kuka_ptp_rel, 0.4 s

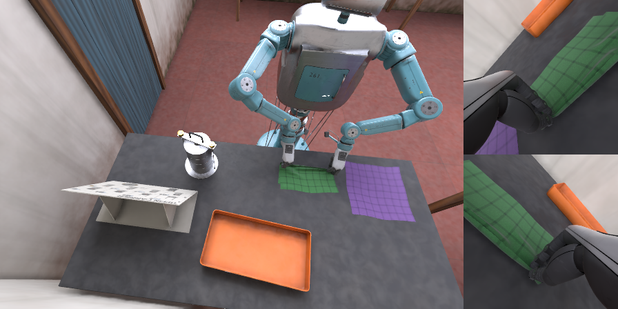R joints 83 29 -120 108 24 -65 107, 459 -111 22, 0 0 -100, 100 3 0, 0, tips 15 37 125, 21 49 125, 4 48 125. L joints 71 34 -105 108 21 -67 92, 463 112 23, 0 0 -100, -100 7 0, 0, tips 15 -35 125, 21 -48 125, 4 -47 125. Torso joints 339. Base. Camera 1003 -325 965, -51 -6 -86, -13 99 2

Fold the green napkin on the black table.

R: PTP_REL {A1 -0.80, A2 0.10, A3 -0.12, A4 0.44, A5 -1.02, A6 -0.53, A7 0.59}
R: GRIP(43.0)
R: SET_thumb({thumb_x -1.1, thumb_y -25.1, thumb_z 2.3})
R: SET_index({index_x 0.3, index_y 26.0, index_z 1.1})
R: SET_middle({middle_x 0.8, middle_y 23.0, middle_z 0.2})
L: PTP_REL {A1 -0.78, A2 0.11, A3 -0.21, A4 0.40, A5 -1.04, A6 -0.28, A7 0.58}
L: GRIP(43.8)
L: SET_thumb({thumb_x -0.7, thumb_y 23.7, thumb_z 2.1})
L: SET_index({index_x 0.5, index_y -26.7, index_z 1.7})
L: SET_middle({middle_x -0.2, middle_y -23.9, middle_z 0.6})
